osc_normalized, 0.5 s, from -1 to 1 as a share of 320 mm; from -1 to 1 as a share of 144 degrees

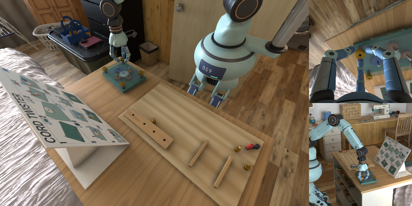R 333 -416 857, 0 0 -100, 81 59 0, 31, tips 0 -24 147, 21 12 147, -20 12 146. Base. Camera 741 173 1306, -47 -42 -78, -64 76 -2

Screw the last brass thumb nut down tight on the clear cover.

[0.000, 0.000, -0.001, -0.004, 0.001, 0.432, 0.70, 0.000, 0.019, 0.000, -0.011, -0.005, 0.000, 0.011, -0.005, 0.000, 0.000, 0.000, 0.000]
